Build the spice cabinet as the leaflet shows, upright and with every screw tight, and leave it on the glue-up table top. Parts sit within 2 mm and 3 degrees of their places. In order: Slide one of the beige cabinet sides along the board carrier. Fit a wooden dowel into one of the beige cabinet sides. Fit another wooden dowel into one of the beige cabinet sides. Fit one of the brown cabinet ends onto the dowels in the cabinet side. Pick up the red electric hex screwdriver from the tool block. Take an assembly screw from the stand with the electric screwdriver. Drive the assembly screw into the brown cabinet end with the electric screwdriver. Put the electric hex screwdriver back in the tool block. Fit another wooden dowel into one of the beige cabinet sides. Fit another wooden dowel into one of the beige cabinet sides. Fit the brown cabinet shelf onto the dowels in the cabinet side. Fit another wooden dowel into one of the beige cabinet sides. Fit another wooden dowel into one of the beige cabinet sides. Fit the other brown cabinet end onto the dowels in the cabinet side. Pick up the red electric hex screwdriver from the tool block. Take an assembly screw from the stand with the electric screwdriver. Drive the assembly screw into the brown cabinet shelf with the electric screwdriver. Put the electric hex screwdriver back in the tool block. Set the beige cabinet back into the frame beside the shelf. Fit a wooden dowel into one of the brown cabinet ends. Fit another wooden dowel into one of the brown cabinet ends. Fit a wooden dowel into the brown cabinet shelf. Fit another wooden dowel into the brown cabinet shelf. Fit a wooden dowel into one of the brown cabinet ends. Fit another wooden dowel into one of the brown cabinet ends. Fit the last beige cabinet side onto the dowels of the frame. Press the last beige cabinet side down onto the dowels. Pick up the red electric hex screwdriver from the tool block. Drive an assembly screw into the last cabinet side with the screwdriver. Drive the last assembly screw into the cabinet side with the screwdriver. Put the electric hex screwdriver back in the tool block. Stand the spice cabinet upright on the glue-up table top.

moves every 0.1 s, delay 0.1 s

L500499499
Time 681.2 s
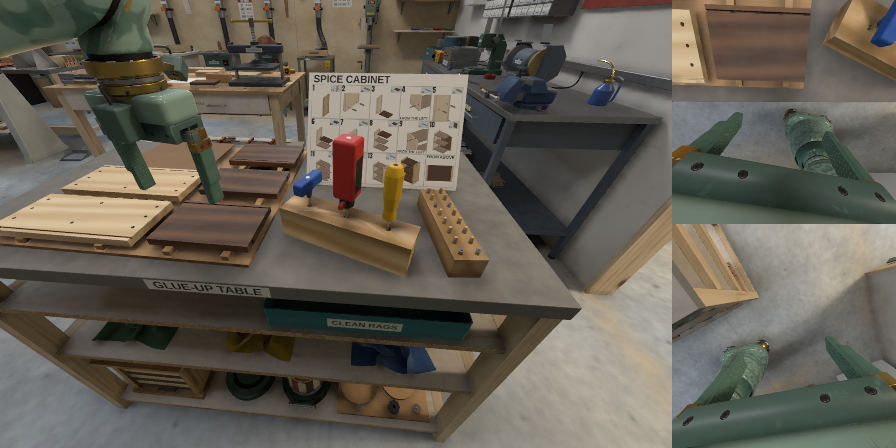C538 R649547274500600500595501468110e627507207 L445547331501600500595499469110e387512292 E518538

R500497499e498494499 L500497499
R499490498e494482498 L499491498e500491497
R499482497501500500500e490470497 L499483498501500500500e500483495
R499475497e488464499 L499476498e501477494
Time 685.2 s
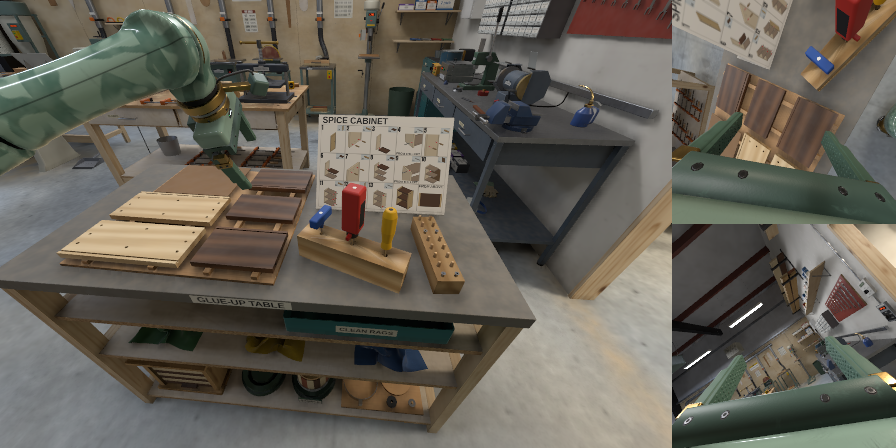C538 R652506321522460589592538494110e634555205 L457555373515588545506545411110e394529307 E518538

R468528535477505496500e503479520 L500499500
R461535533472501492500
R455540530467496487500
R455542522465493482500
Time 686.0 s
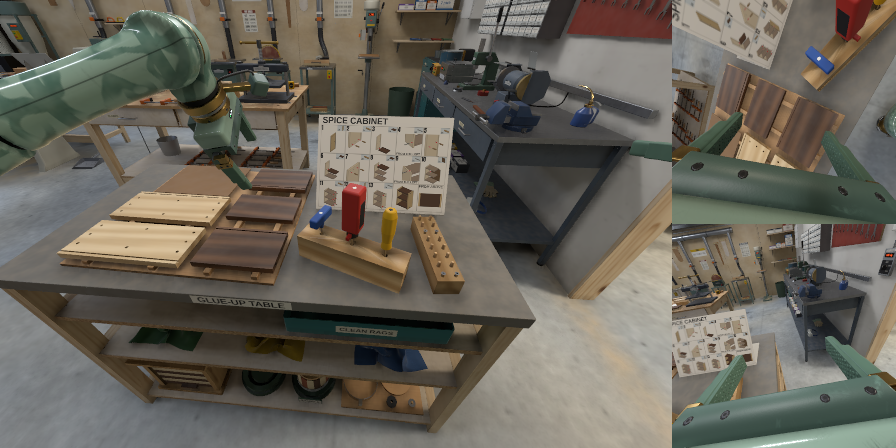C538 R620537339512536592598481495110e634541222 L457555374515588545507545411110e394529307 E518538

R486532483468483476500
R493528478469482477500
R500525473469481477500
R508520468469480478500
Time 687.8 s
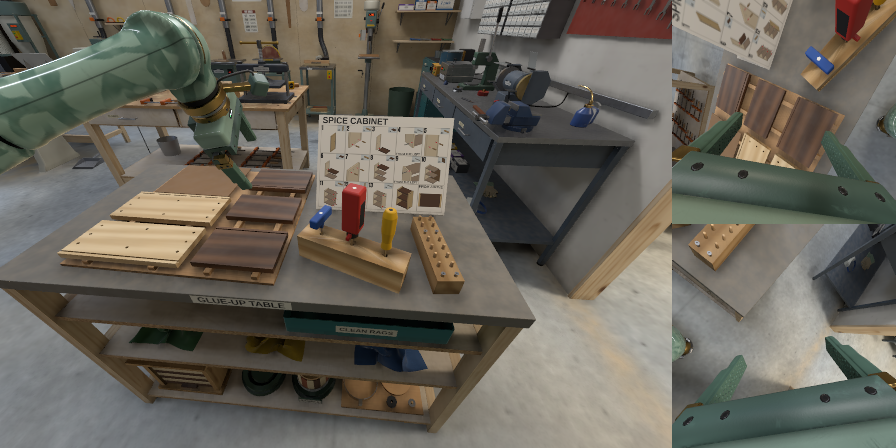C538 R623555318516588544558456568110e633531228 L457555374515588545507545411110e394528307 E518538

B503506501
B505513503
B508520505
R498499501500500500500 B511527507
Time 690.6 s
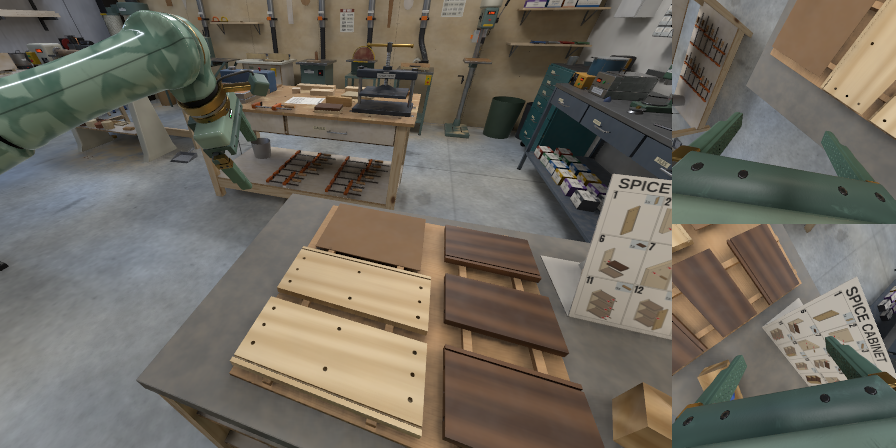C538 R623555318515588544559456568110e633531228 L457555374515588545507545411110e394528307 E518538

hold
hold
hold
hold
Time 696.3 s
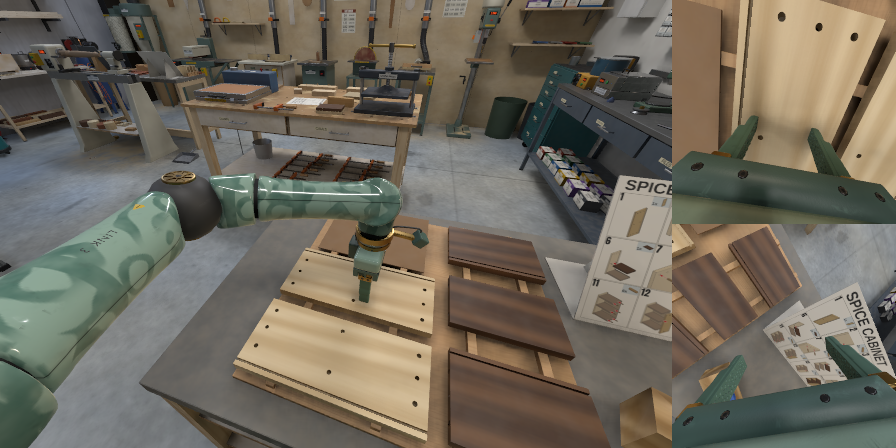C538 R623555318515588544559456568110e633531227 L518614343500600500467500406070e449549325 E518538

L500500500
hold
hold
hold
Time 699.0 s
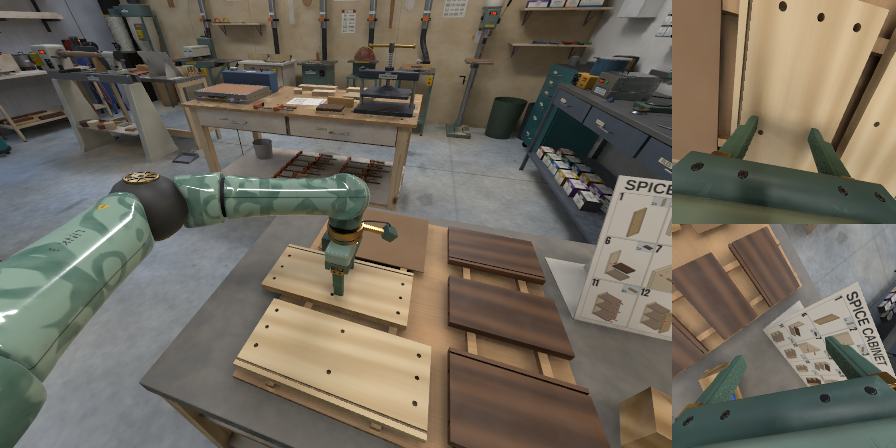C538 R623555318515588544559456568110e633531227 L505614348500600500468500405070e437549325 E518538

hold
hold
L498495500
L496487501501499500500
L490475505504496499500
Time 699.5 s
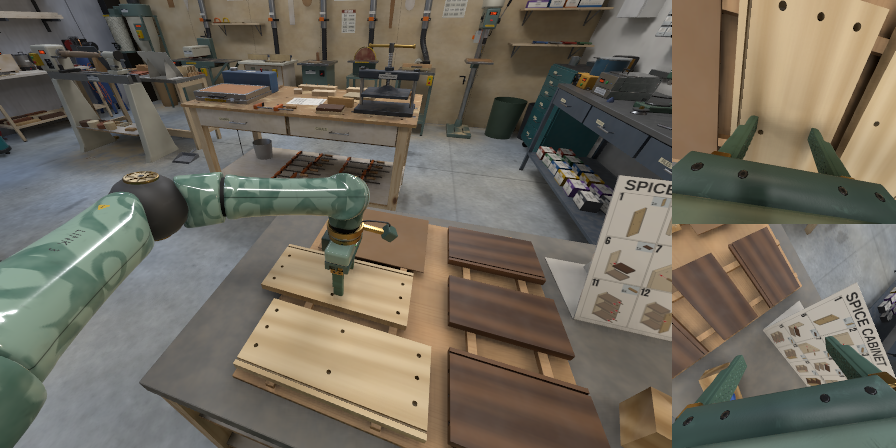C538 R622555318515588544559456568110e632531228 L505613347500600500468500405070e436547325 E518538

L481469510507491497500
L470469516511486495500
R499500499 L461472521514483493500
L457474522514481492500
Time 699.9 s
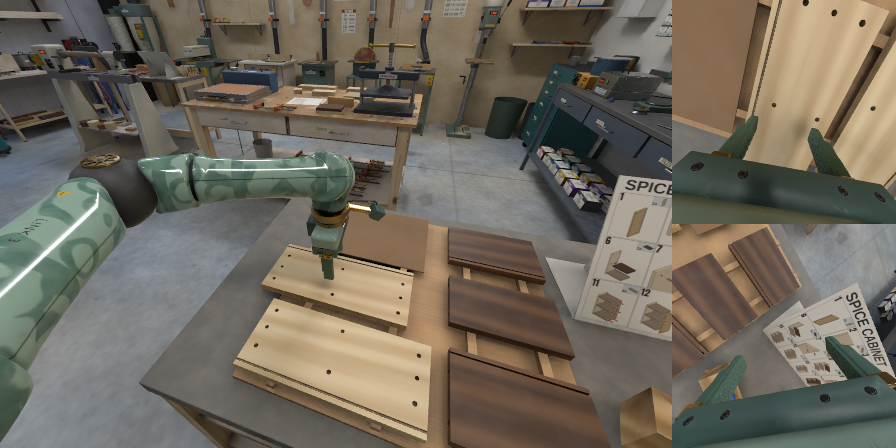C538 R623555318515588544559456568110e632531227 L495601353505599514483514402070e421541322 E518538

L458474522513482491500
L465478518511485492500
L476485513508489495500
L488492507504494498500
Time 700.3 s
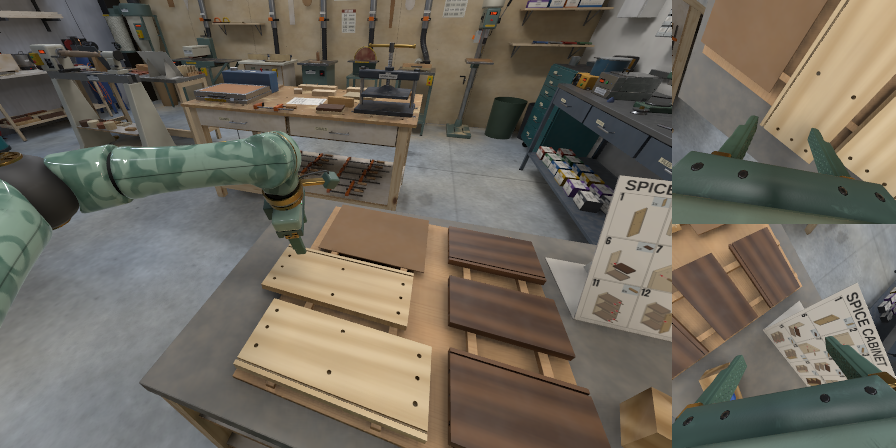C538 R623555318515588544559456568110e633531227 L479591361511594533509532406070e406539316 E518538

L496497502502498499500
hold
hold
R500498500
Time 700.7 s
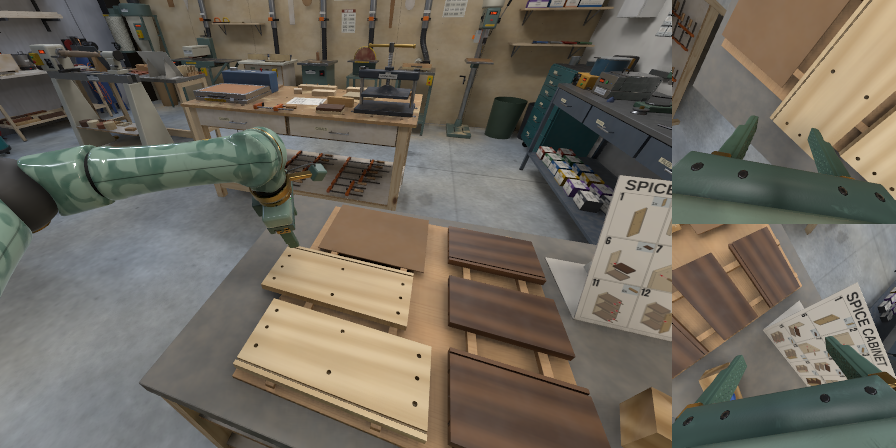C538 R622555318515588544559456568110e633531227 L477589363511593536513535407070e404539315 E518538

R500493499e499498501 L500494499e501498499
R499484498e498494501 L500484499e501493498
R499477498e497489502 L500476499e502490497
R500474499e496485503 L500474499e502488497
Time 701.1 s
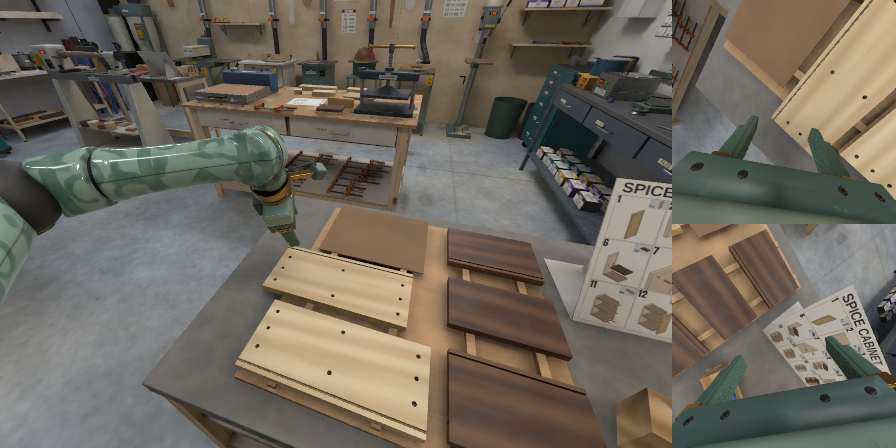C538 R623554319515588544559456568110e632532229 L477589363511593536513534407070e404540315 E518538

R500477500e496484502 L500477500e502487497
R500482500e497487501 L500482500e502489497
R500488501e497489501 L500487500e502491497
Re498494500 L500494500e502496497
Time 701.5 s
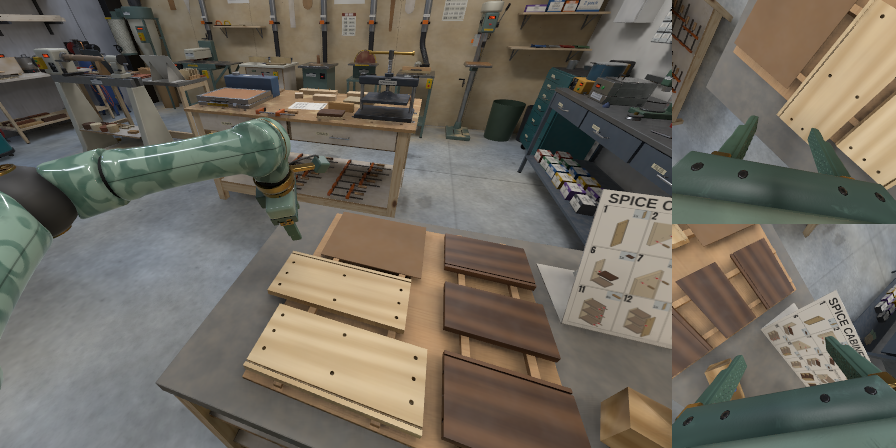C538 R624553322515588544559456568110e632534233 L478587367511593536513534407070e407543317 E518538

hold
L500501500
hold
hold
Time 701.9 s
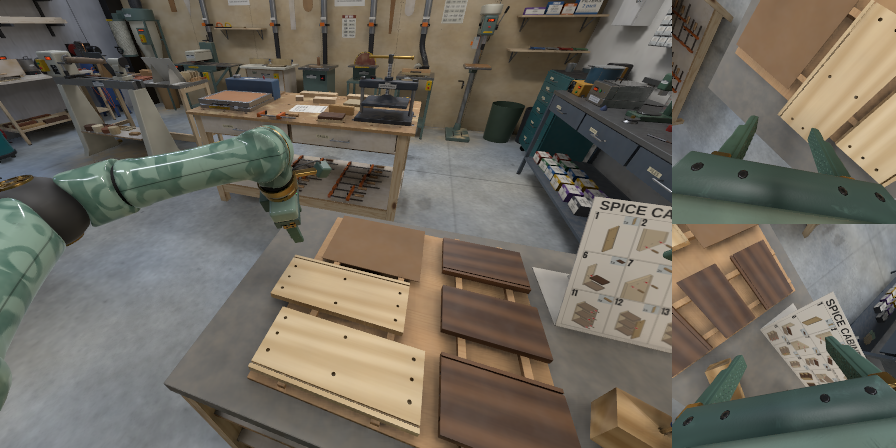C538 R624556323515588544559456568110e632537234 L479591368511593536513534407070e408546318 E518538

E498500
R500499499 E482503
E454507
E419512
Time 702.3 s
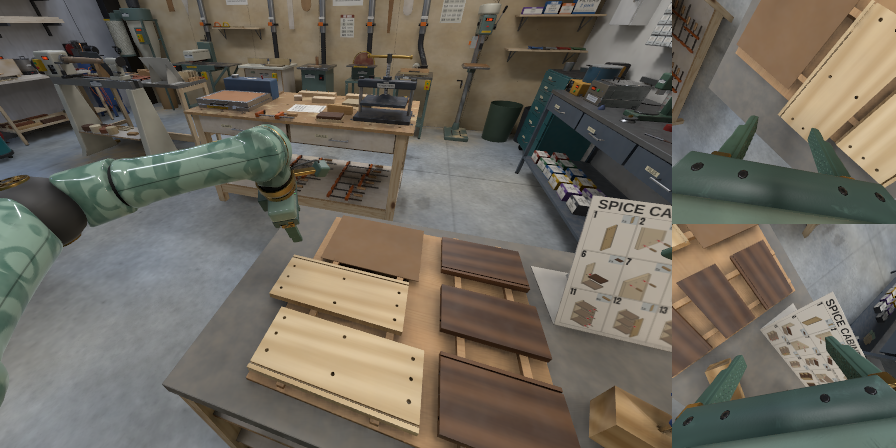C538 R621555328514588545556456570110e632537239 L474590367510593536516534407070e405546315 E516538

E390516
E372519
E372519
E388517
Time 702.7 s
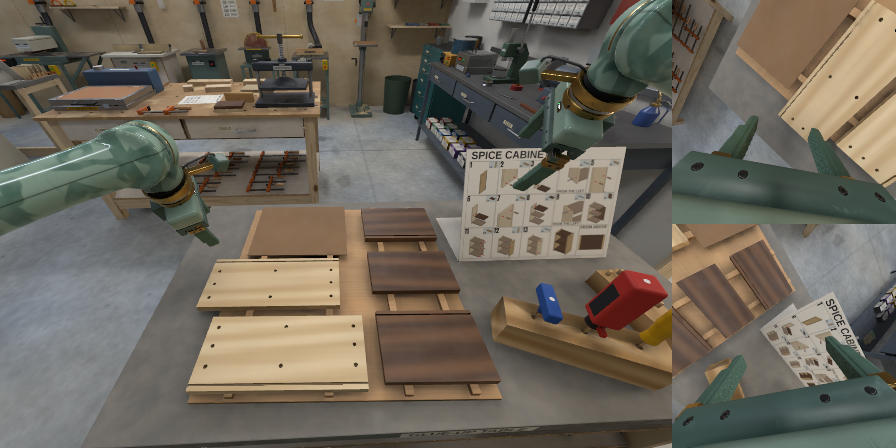C541 R576554366496588546526456586110e619536287 L425589348496593537549534420070e380545274 E494541

E419512
hold
hold
hold
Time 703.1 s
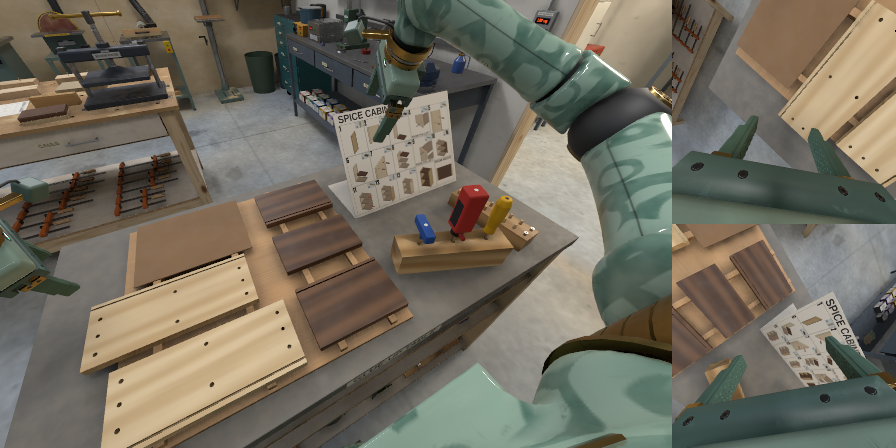C545 R515553385478588541490456589110e586535331 L384588309481593532577534446070e372544223 E471545

hold
hold
hold
hold
R511501500499500499500
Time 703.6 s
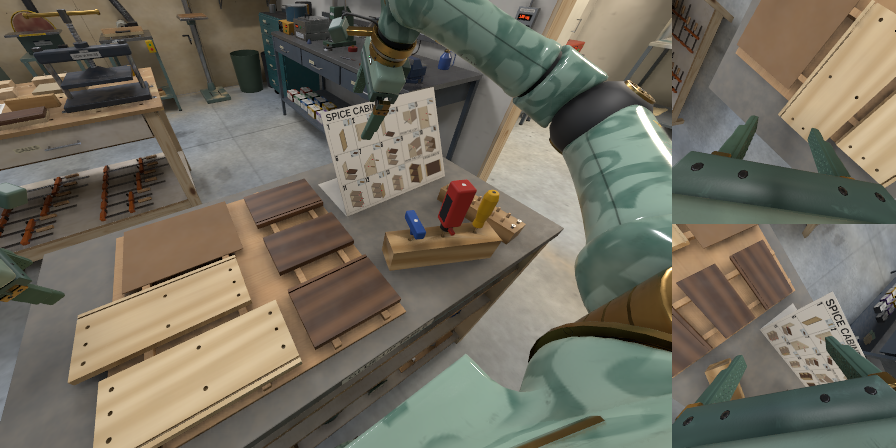C545 R513553386477588541489456589110e585534332 L383588307481593532578534447070e372544221 E470545

R524503502498501499500
R539506503497502499500
R550508504495502498460
R554509504495502498460
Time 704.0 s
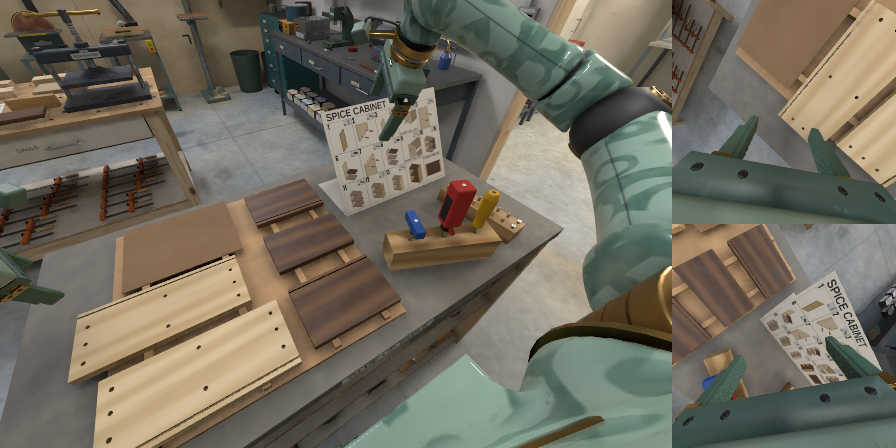C545 R528556387480591537490461591098e593536327 L383588307481593532578534447070e372544221 E470545

R553509504495502498460
R554509504495502498460
R554509504495502498460
R554511503494502498500
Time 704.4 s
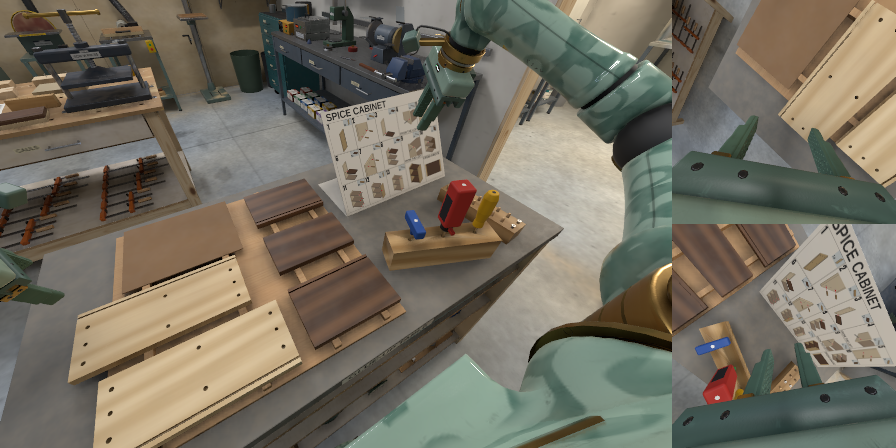C545 R551560389483594531491468594018e603537320 L383588307481593532578534447070e372544221 E470545

R553514502494502497500
R552517500495502497500
R550521499495502497500
R548525497494503497500
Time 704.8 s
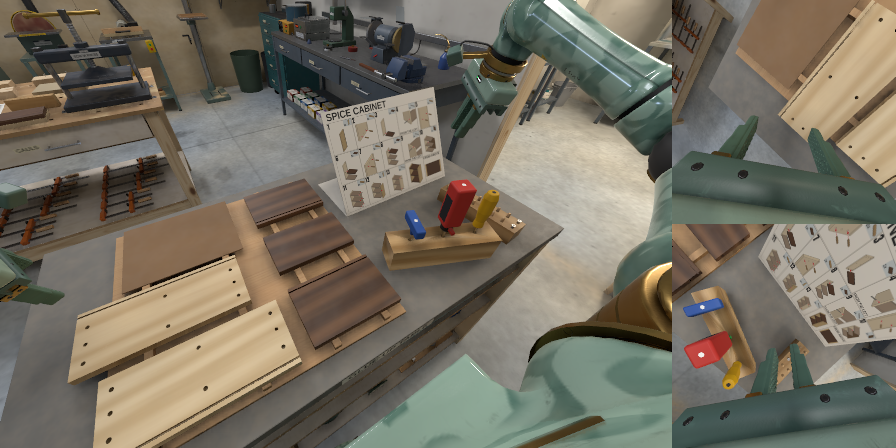C545 R573567390488597523493476597018e610538314 L383588307481593532578534447070e372544221 E470545

R545529495494503497500
R542533493495503497500
R539537492495502497500
R536540490494502497500
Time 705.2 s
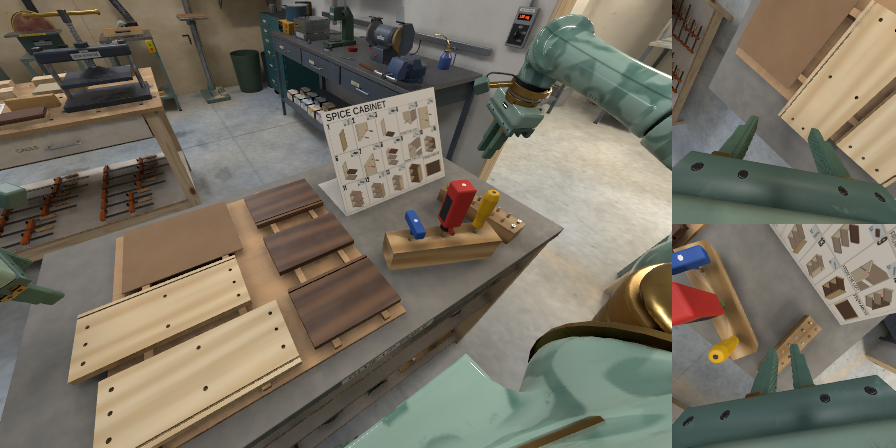C545 R592582387492599515496485599018e614539309 L383588307481593532578534447070e372544221 E470545

R532541489494503497500
R530542489495503497500
R530543488495502497500
R530544487495502497500
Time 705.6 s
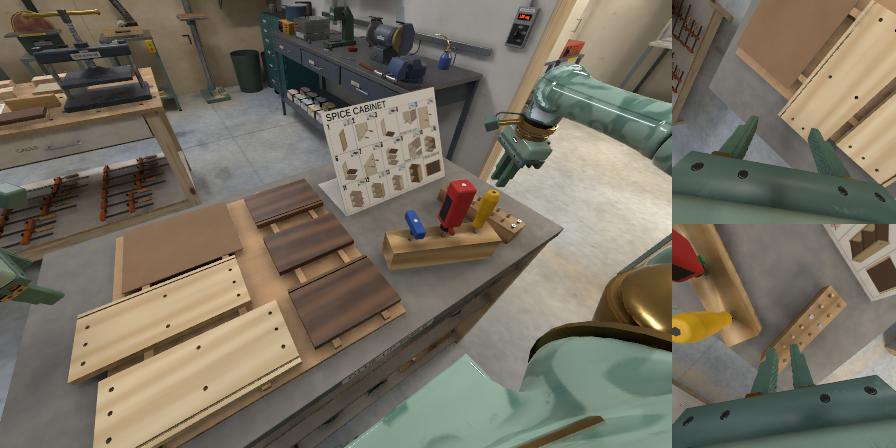C545 R605601382496600506499494600018e616540306 L383588307481593532578534447070e372544221 E470545

R528541488495503497500
R524534490496502497500
R517525493497501498500
R509513496
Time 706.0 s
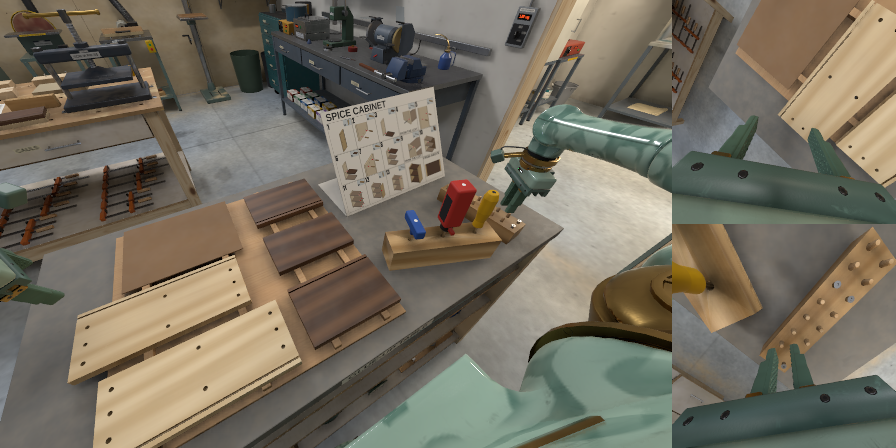C545 R615616378500600500502500600018e616543307 L383588307481593532578534447070e372544221 E470545

hold
hold
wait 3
R500499500
R500499501
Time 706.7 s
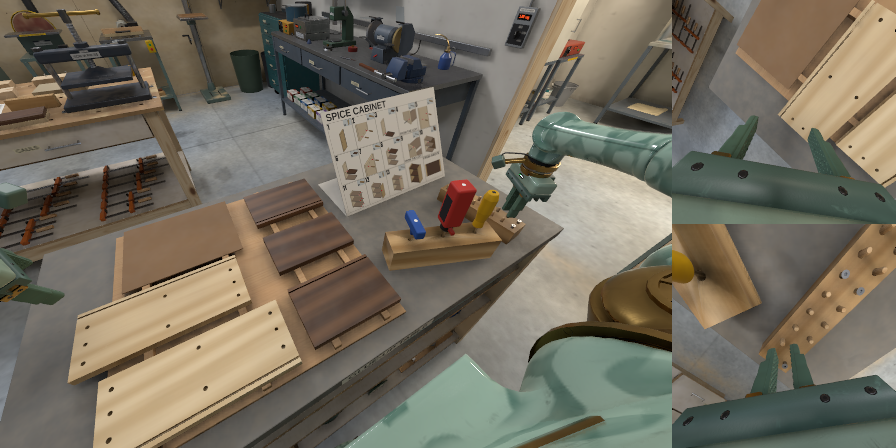C545 R616617378500600500502500600018e616543307 L383588307481593532578534447070e372544221 E470545

hold
hold
hold
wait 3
R498506498
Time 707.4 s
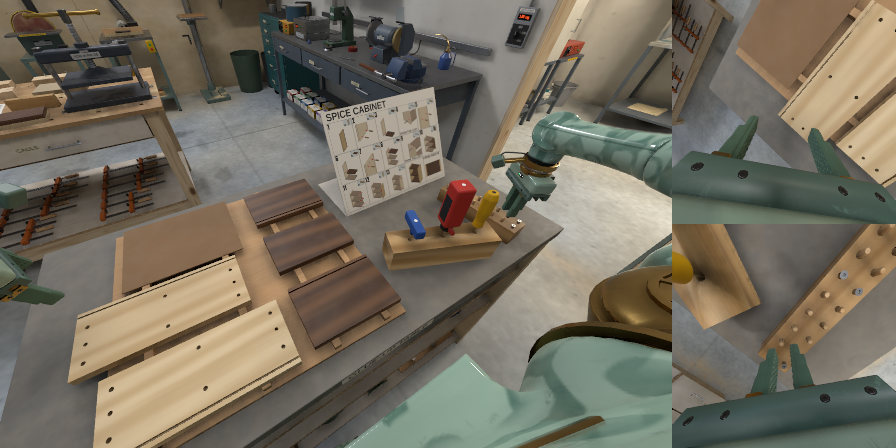C545 R616617378500600500502500600018e615543307 L383588307481593532578534447070e372544221 E470545

R497513498
R497516499
R499514499
R500509499
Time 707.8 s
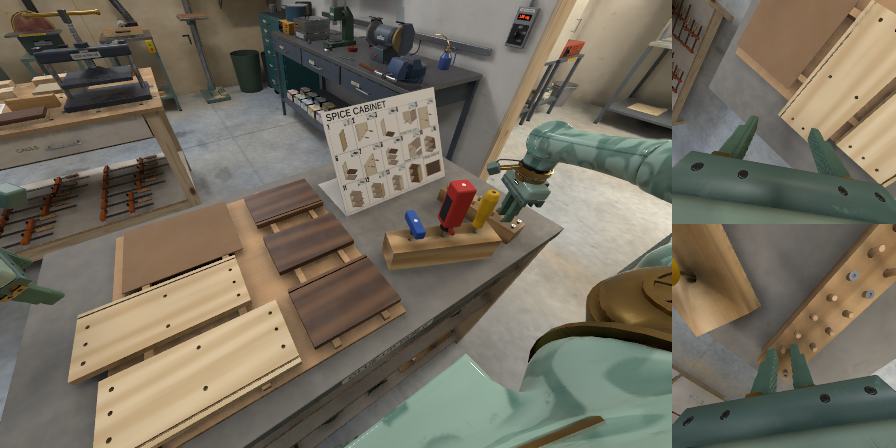C545 R615623378500600500502500600018e615544308 L383588307481593532578534447070e372544221 E470545

hold
hold
R500499500500501500482
hold
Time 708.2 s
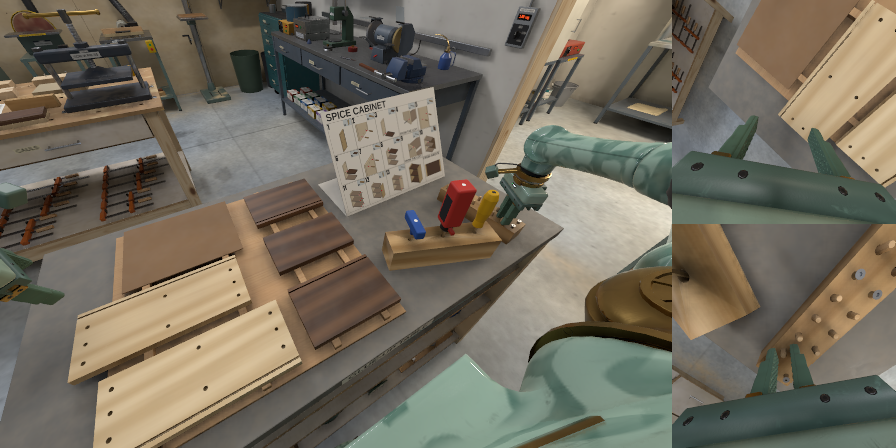C545 R615624378500600500502500600007e614545309 L383588307481593532578534447070e372544221 E470545

hold
hold
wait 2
R500492499
R499483499
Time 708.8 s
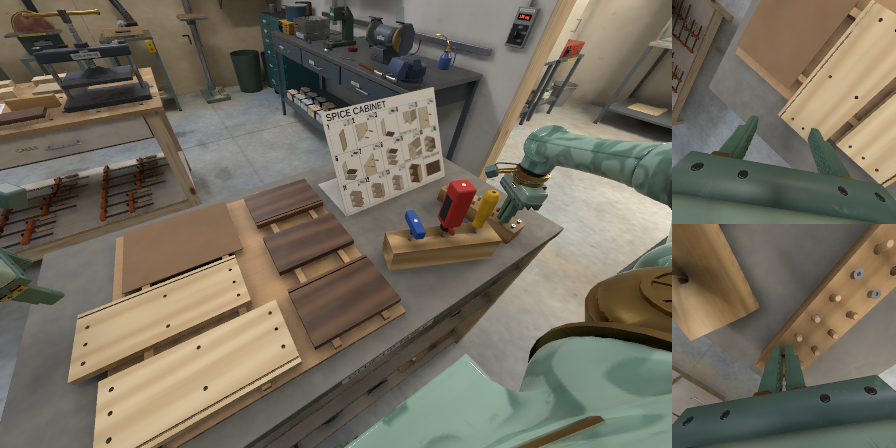C545 R615623378500600500503500600006e614545309 L383588307481593532578534447070e372544221 E470545

R496472500
R490464502
R479460505
R468460508
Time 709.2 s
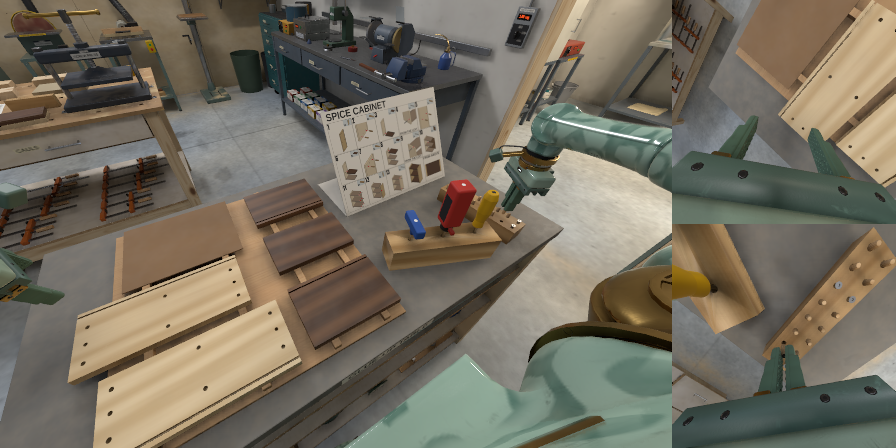C545 R612610378500600500503500600006e616542307 L383588307481593532578534447070e372544221 E470545

R462461509
R460461509
R459462509
R457466507e485497518
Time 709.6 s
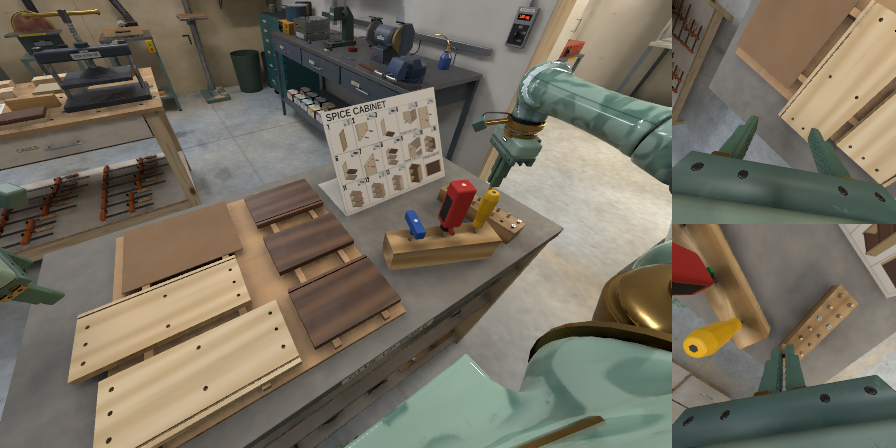C545 R596593382501600500503500600006e613541310 L383588307481593532578534447070e372544221 E470545

R452471503e484495517
R449476500500499500500
R448486495
R446494491
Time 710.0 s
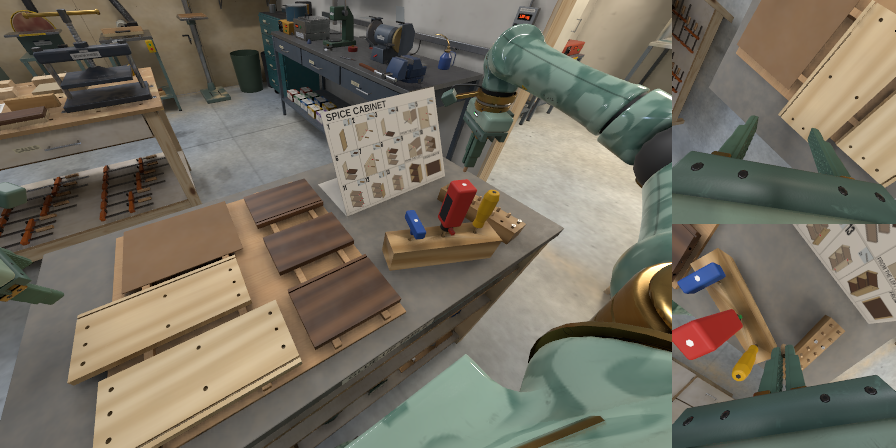C545 R573581383501600501502499600006e605540319 L383588307481593532578534447070e372544221 E470545

R447503488
R447508485499500501500
R448512483
R449514483
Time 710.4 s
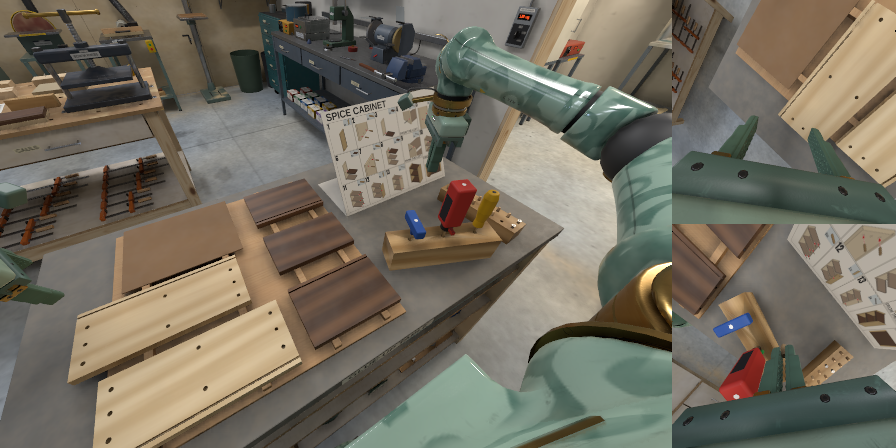C545 R550584377501600500502500600006e599541324 L383588307481593532578534447070e372544221 E470545

R449515482
R449515482
R448515482
R449514483e472502514
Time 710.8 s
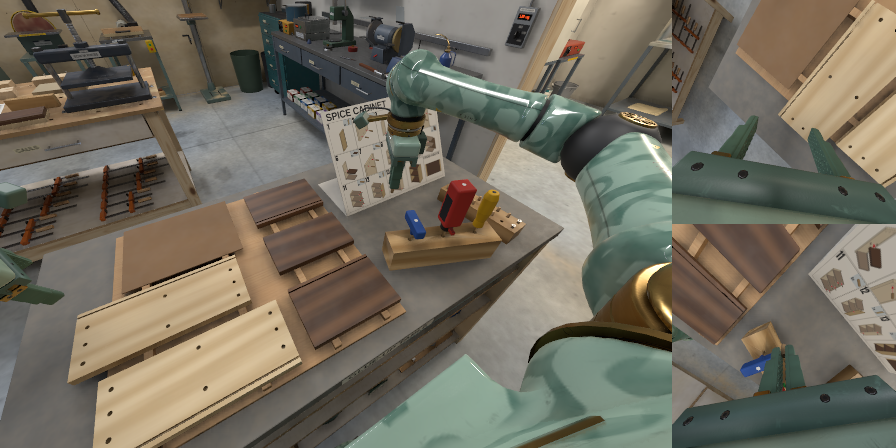C545 R531590371501600500502500600006e592543328 L383588307481593532578534447070e372544221 E470545

R449515482e468503514
R450514483
R450514482
R449514483
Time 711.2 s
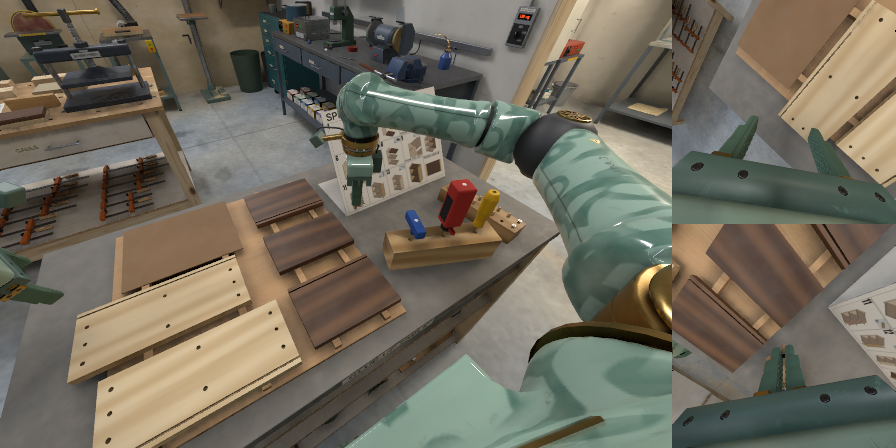C545 R506597362500600500502500600006e574545335 L383587307481593532578534447070e372544221 E470545

R449514483
R450514482
R450514483
R450514483
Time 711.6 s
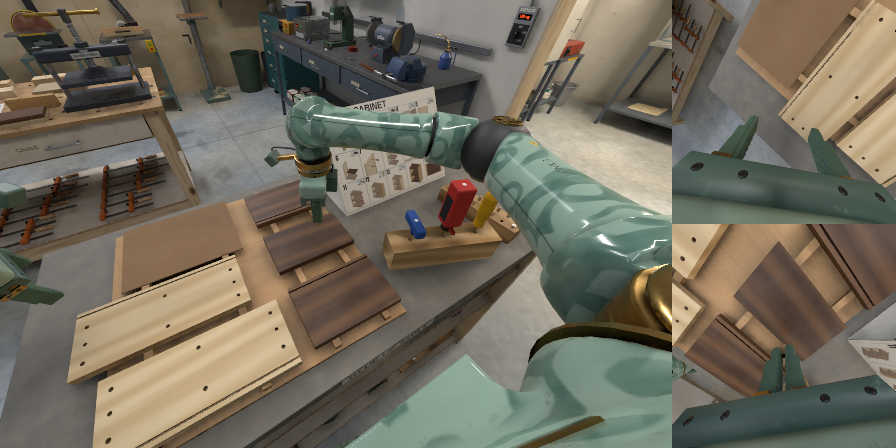C545 R487602356500600500502500600006e560548338 L383587307481593532578534447070e373544221 E470545

R449515482
R449515482
R449514483
R449514483
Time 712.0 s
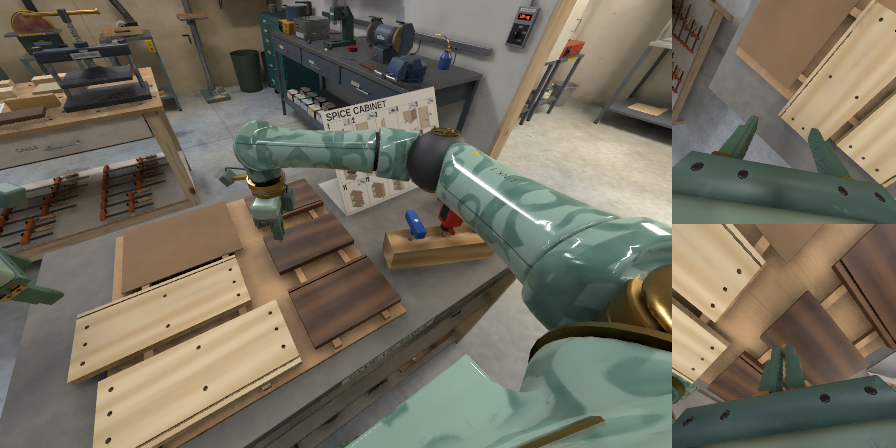C545 R463609347500600500502500600006e535552335 L383587307481593532578534447070e372544221 E470545

R449515483501499500500
R451515483
R460511486
R472507491
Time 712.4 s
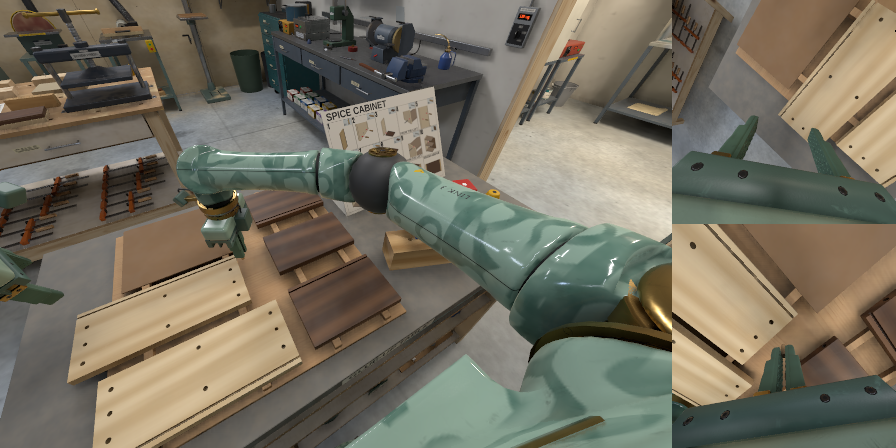C545 R443615340501600500501500600006e514555326 L383587307481593532578534447070e373544221 E470545

R485504496
hold
hold
hold
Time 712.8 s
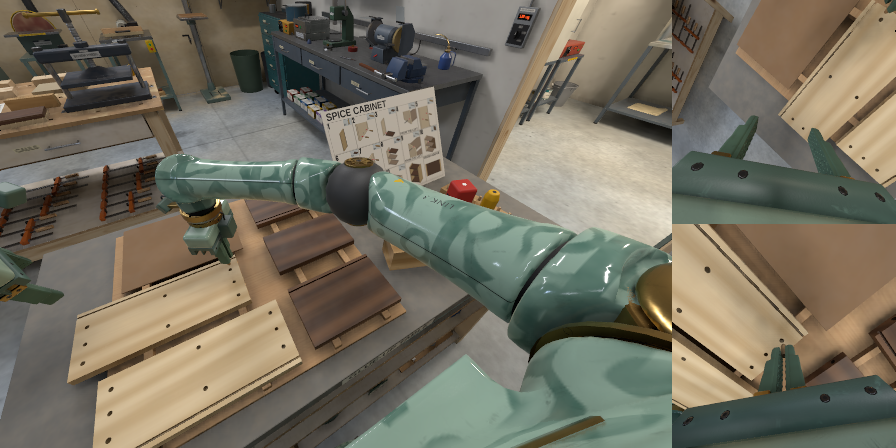C545 R438616339500600500501500600006e509556323 L383587307481593532578534447070e373544221 E470545

hold
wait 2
R501500499
hold
hold
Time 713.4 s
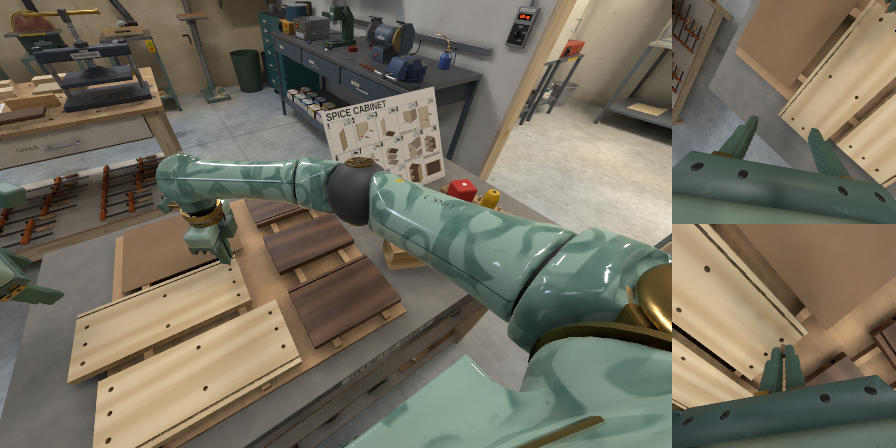C545 R439617339500600500501500600006e510556323 L383587307481593532578534447070e373544221 E470545

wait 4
R500500500
R500503500
R499505499500501501500
R499505499
R499505499
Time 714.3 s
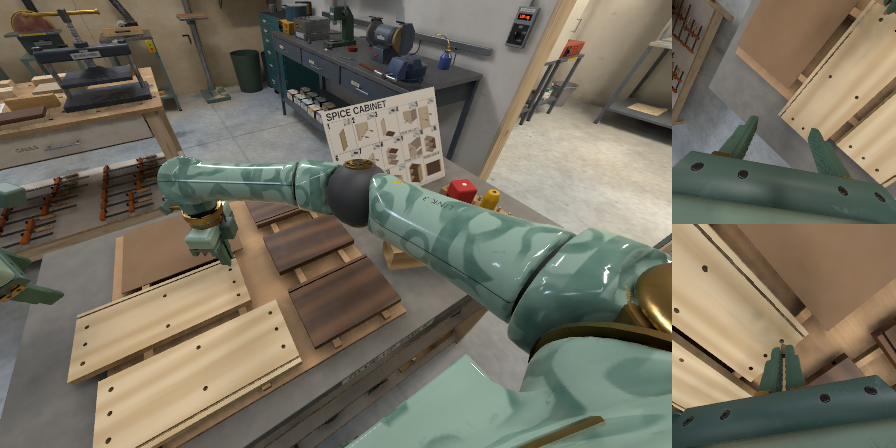C545 R438618339500600500502500600006e509557323 L383587307481593532578534447070e373544221 E470545

R499505499
R499505499
R500505500
R501505500
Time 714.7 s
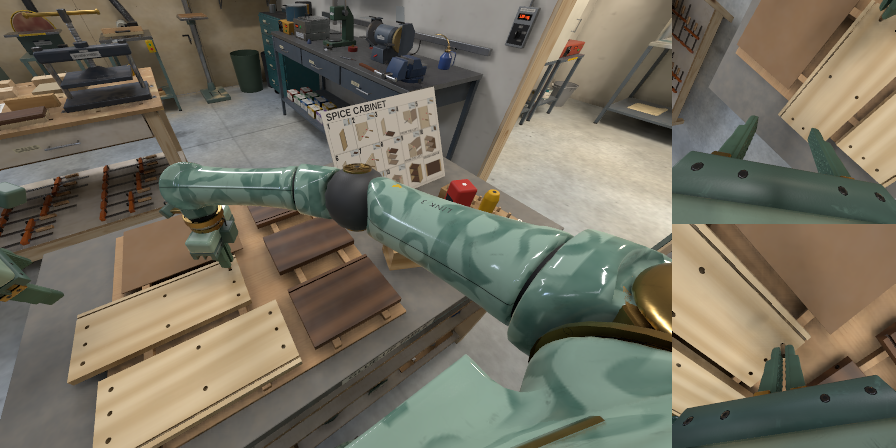C545 R438620339500600500502500600006e509558322 L383587307481593532578534447070e373544221 E470545

R501506500
R500506500
R500507501
R500508501
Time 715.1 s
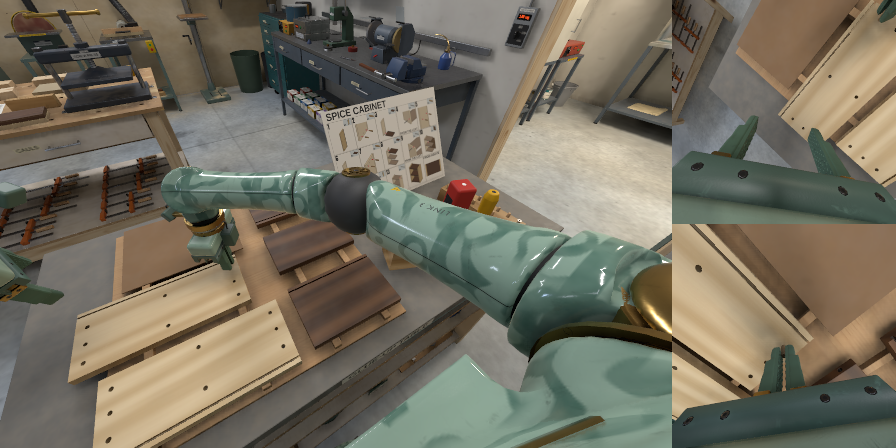C545 R438622339500600500502500600006e508559322 L383587307481593532578534447070e372544221 E470545

R501509501
R501511501
R501512501
R501513501
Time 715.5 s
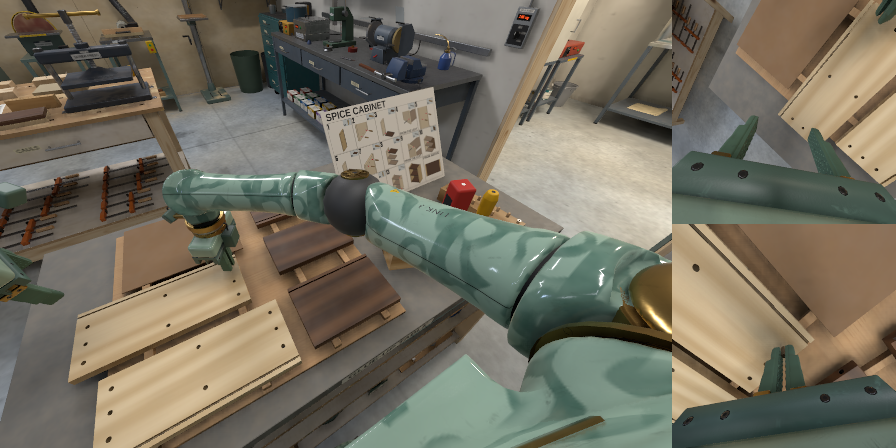C545 R437623339499600500502500600006e508560321 L383587307481593532578535447070e372544221 E470545

R501513501
R499501501
R500500501
hold
